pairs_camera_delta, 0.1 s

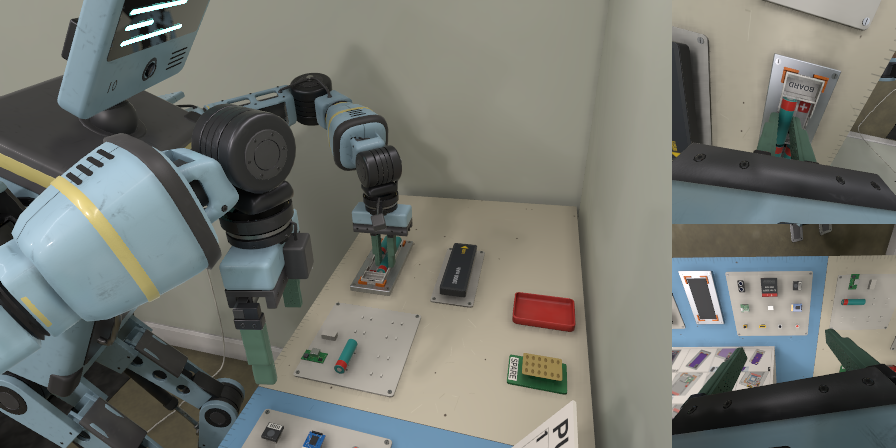R -60 115 533, 10 88 47, 15 -48 87, 110. L 103 74 1032, 11 88 46, -93 -8 36, 17. Camera 590, -10 -88 -47

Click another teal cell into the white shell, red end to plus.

R: position x=+0 y=+0 z=+0 | L: rotation rx=+0.0 ry=+0.0 rz=+0.0 grip=+11
